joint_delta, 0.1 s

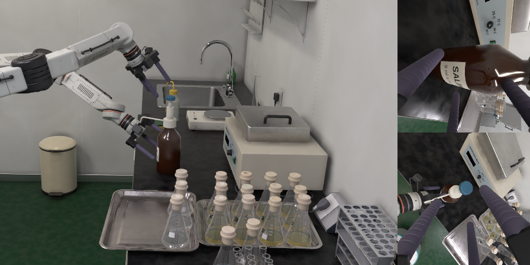R joints 105 -15 92 38 54 84 105, 801 229 1158, 57 18 -80, 76 25 60, 87. L joints 88 54 69 90 30 18 -33, 822 267 897, 80 -31 -51, 48 -18 86, 105. Torso joints 734. Camera 760 -1649 1643, 10 94 -33, 99 -9 5

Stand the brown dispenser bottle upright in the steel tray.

R500501500502500500501500 L472511535528448521518479
